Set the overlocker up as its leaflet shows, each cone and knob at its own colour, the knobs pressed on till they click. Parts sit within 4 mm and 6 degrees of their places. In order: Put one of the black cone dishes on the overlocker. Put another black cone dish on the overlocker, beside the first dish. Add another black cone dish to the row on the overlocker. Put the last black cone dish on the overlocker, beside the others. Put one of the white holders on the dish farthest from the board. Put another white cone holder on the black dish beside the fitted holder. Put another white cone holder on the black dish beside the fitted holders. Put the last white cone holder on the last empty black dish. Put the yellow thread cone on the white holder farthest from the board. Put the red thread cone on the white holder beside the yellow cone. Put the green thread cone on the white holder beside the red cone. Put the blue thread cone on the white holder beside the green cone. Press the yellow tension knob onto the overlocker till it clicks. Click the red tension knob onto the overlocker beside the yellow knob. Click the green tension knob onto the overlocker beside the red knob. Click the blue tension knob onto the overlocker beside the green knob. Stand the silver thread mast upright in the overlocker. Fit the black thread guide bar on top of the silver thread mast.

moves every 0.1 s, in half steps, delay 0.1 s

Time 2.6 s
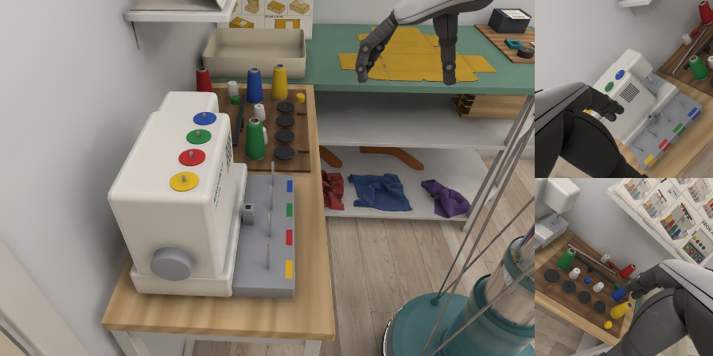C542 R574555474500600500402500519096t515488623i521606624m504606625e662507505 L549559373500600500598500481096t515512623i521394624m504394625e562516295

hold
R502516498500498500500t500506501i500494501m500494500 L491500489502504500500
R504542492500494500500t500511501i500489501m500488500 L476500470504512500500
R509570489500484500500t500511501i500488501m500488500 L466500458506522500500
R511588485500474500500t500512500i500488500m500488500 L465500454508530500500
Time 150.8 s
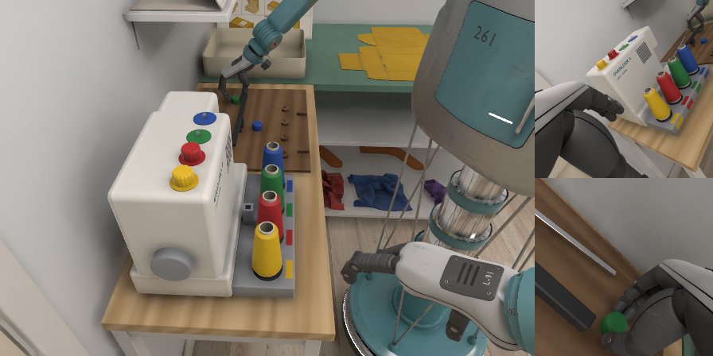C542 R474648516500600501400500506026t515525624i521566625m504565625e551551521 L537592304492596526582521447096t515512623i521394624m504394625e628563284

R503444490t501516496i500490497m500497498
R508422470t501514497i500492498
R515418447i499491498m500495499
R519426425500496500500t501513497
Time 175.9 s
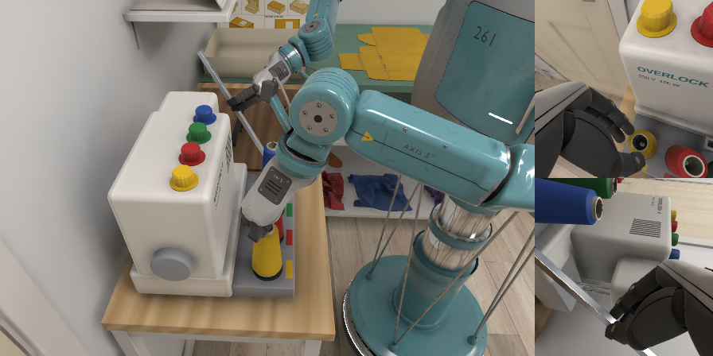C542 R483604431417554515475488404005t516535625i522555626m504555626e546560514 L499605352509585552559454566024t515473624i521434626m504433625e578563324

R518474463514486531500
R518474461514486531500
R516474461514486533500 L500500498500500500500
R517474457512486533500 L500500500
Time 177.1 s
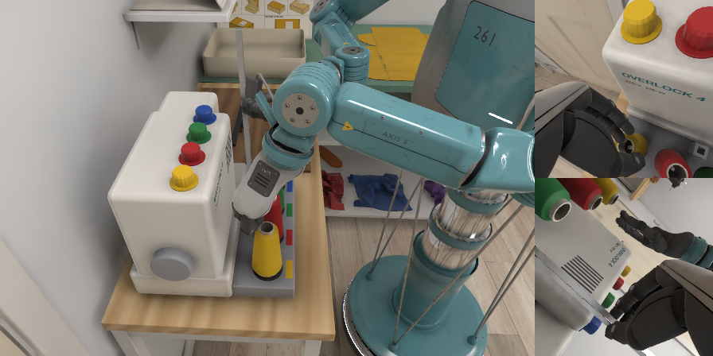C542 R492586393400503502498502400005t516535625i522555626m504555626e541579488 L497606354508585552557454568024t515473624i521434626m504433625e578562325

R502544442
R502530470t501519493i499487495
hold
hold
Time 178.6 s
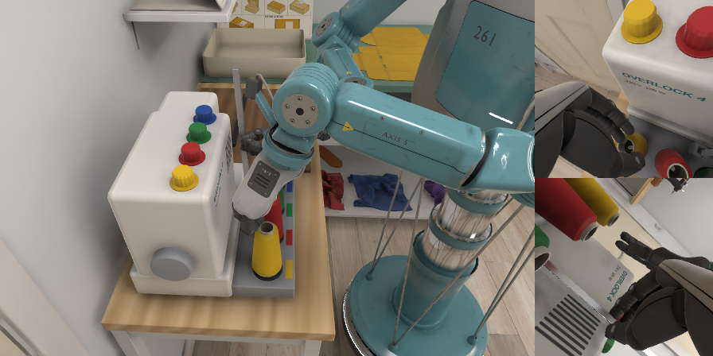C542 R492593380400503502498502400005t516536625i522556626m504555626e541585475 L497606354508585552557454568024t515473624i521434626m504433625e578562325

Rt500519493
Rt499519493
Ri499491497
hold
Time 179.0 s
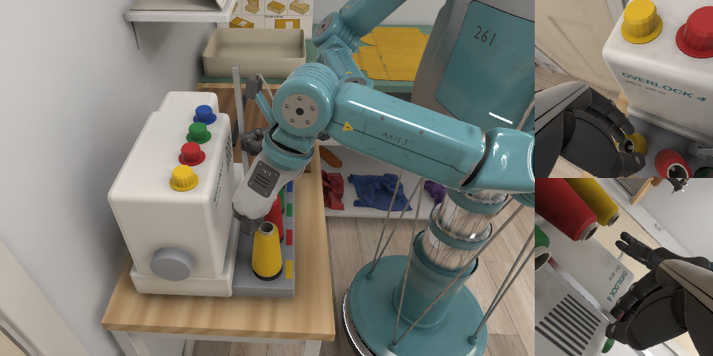C542 R492593380400503502498502400005t515536625i521556626m504555626e541585475 L497606354508585552557454568024t515473624i521434626m504433625e578562325

hold
hold
R496504502
R492506504
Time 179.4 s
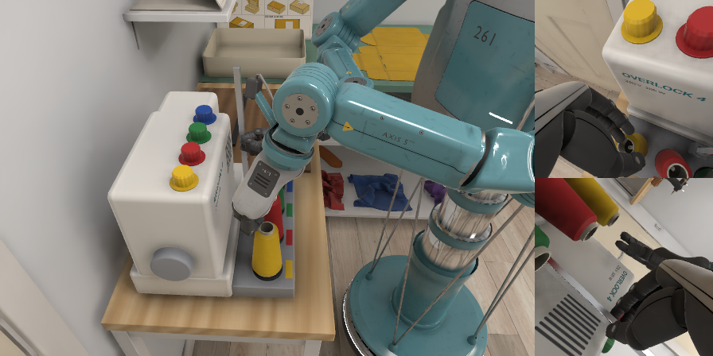C542 R492593380400503502498502400005t515536625i521556626m504555626e541585475 L497606354508585552557454568024t515473624i521434626m504433625e578562325

R494506504
R498504502
R500506500
R500508500
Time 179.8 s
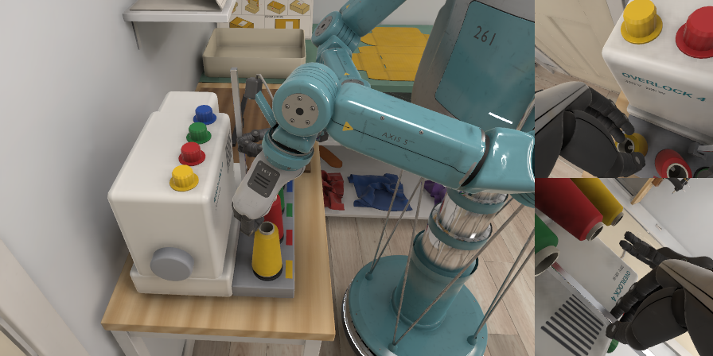C542 R490595381400503502498502400005t515536625i521556626m504555626e542585476 L497606354508585552557454568024t515473624i521434626m504433625e578562325

R500510500
R500510500
hold
hold
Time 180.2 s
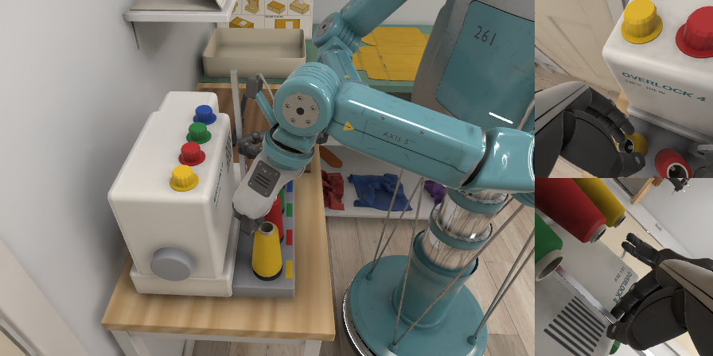C542 R490596381400503502498502400005t514536625i521556626m504556626e542586475 L497606354508585552557454568024t515473624i521434626m504433625e578562325

R500508500
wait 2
R500494502
R500484502
R500484500
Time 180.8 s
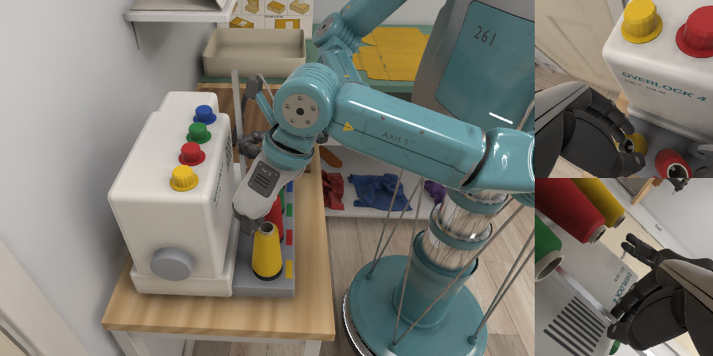C542 R491595381400503502498502400005t514536625i521556626m504556626e542586475 L497606354508585552557454568024t515473624i521434626m504433625e578562325

hold
hold
R500498500
hold
R500500500
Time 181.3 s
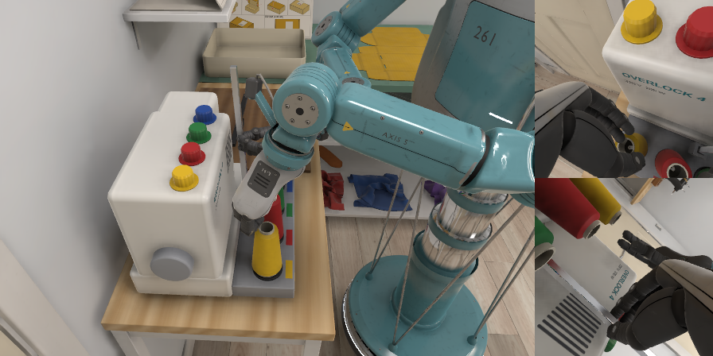C542 R491594381400503502498502400005t514536625i521556626m504556626e542585476 L497606354508585552557454568024t515473624i521434626m504433625e578562325

R500506500
R500510500
R500510500
R500508500
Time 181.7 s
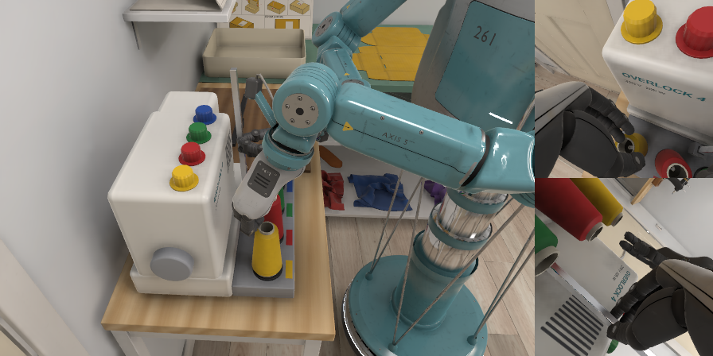C542 R491595381400503502498502400005t514536625i521556626m504556626e542585476 L497606354508585552557454568024t515473624i521434626m504433625e578562325

R500510500
R500508500
R500504500
hold
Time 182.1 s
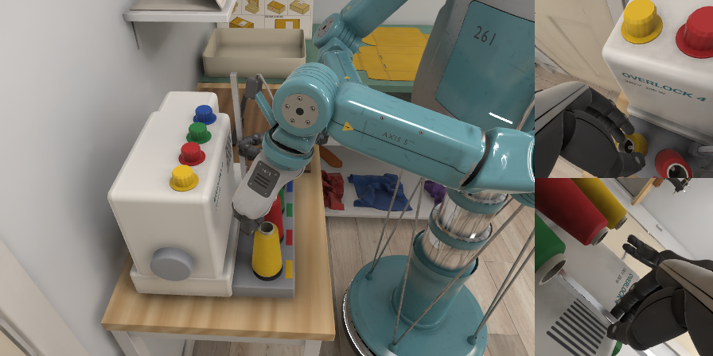C542 R491597381400503502498502400005t514536625i521556626m504556626e542586475 L497606354508585552557454568024t515473624i521434626m504433625e578562325

hold
R504504498502496502500
R508510498502492506500
R508520498502492506500
R506528498502494504500
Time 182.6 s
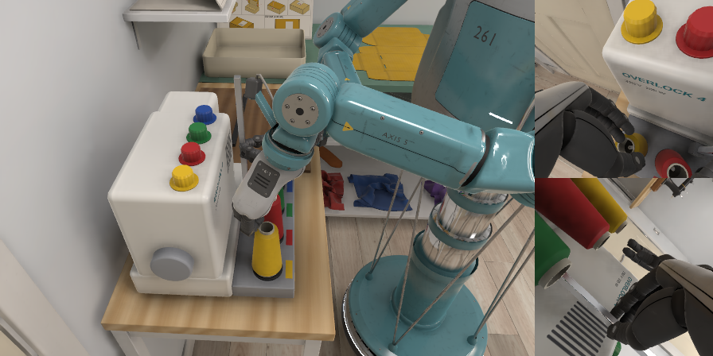C542 R492598380400501498502503400005t514536625i521556626m504556626e543586476 L497606354508585552557454568024t515473624i521434626m504433625e578562325

R502534498
R500538500
R500532500
R500524500e500502496
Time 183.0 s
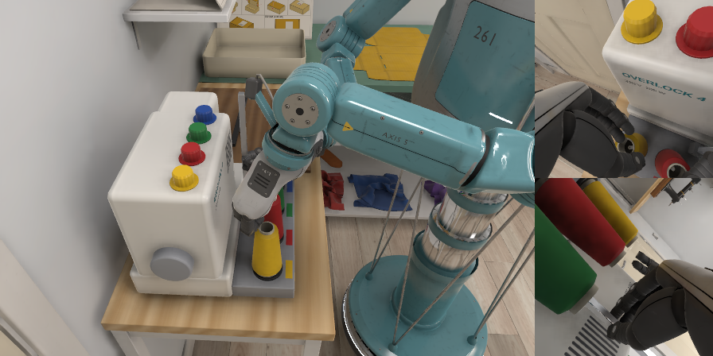C542 R492606380400499497503504400005t514536625i521556626m504556626e545588476 L497606354508585552557454568024t515473624i521434626m504433625e578562325

R500514500
hold
hold
Rt503514496i500493498m500494498 L511498485500506504500
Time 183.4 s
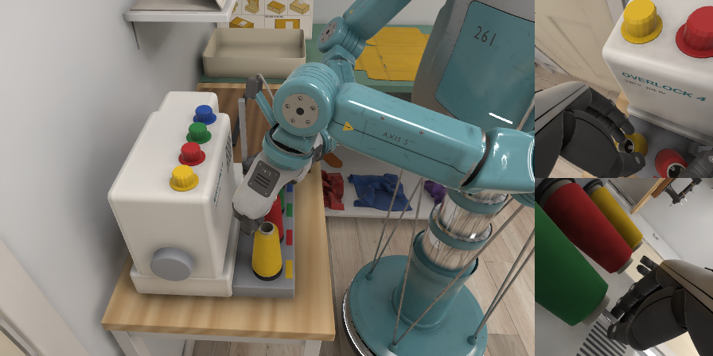C542 R492607380400499497503503400005t514536624i521556626m504556626e545588476 L497606354508585552557454568024t515473624i521434626m504433625e578562325

Rt501505499i500498499m500498499 L524496469498512508500
Rt500499500i500501500m500501500 L530500462495520514500e539518444
Rt500499500i500501500 L528500468495526518500
Rt500498500i500502500m500502500 L526502472495528520500
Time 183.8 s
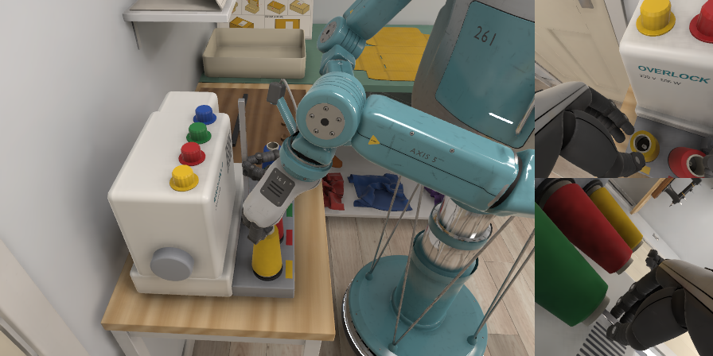C542 R492607380400499497503504400008t514535625i521558626m504557627e545588476 L501605348506587549567460562024t515473624i521434626m504433625e583565318

Ri500502500m500502500 L524502473493530520500
R502500500t500495499i500506499m500506499 L524504471493530520500
R506500502t501491499i500510499m500510499 L522504473495530520500
R523500517 L522504473495528520500
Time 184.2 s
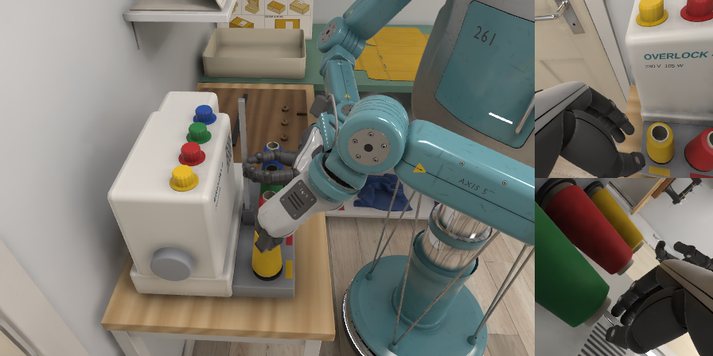C542 R492608380400500497503504400015t514531624i521562626m504561626e545588476 L506606342503590543584474547024t515473624i521434626m504433625e592569308

R542500535498504498500t501495500i500505500 L520504475493528520500
R539500548491510489500 L520504475493528520500
R527500556483518483500t501500500 L520506475495530520500
R514502559479522481500 L520506473495530520500
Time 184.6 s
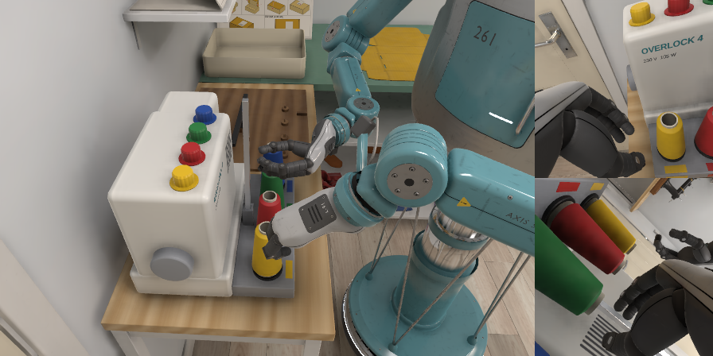C542 R499608388400505501499499400029t515525624i521568625m504568626e549589481 L510607336498592538595490529024t515473624i521434626m504433625e602571301

R509502557477524483500 L520506473495528520500
R505502556479524483500 L520504475495528520500
R501502554479522481500e515498525 L518506475493528520500
R497504552479522481500e511496523 L518506475493530520500
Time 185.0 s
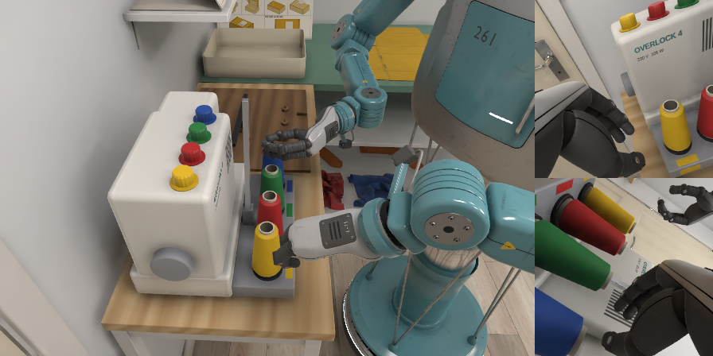C542 R501609401403520516481485403028t515525624i521569625m504568626e554590488 L514608331493593535600505509024t515473624i521434626m504433625e611571296

R495506548477522481500e511498519 L520506473495530520500
R493506546477524481500 L522506473495530520500
R489506545479524481500 L522506473493528520500
R487506545479522481500 L522508471493528522500
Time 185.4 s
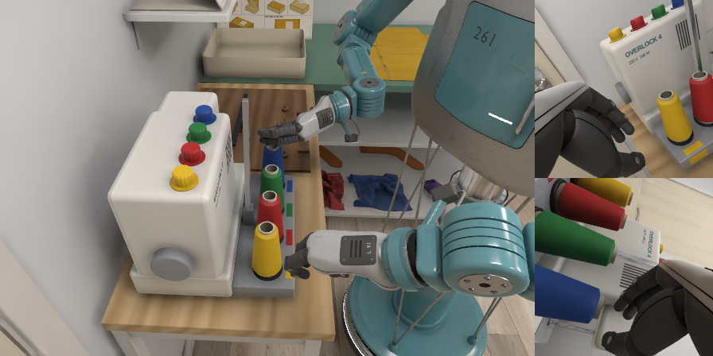C542 R500611411411537526463474411028t515525624i521569625m504568626e557589492 L518609325486593533597519486024t515473624i521434626m504433625e618570292

R485506545479522481500 L522508469495530522500
R485506543479522481500 L524506467495530520500
R483508541479522481500 L526506468493528520500
R483508541479522481500 L526506466493522516500
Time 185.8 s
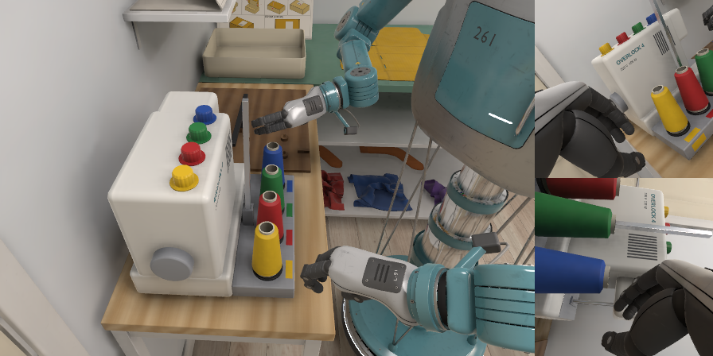C542 R498613421422554533445467423028t515525624i521569625m504568626e559588496 L523610318479592533588532466024t515473624i521434626m504433625e624570290

R483508541479522481500 L526506466495516512500
R481508541479522481500e497486516 L517502477498510506500e510496497
R479508541479524481500e495486516 Le502494496
R479510543479524481500
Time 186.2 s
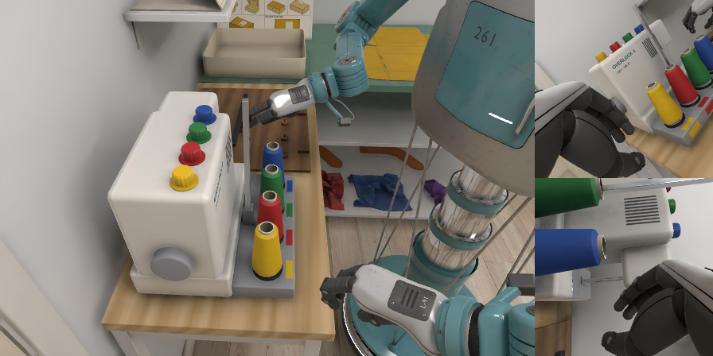C542 R494615430436569534429466438028t515525624i521569625m504568626e559586499 L527611313475591532582538456024t515473624i521434626m504433625e628571289

R479512543479522479500
R479510543477522481500
R479510543479522481500
R479512545479522481500
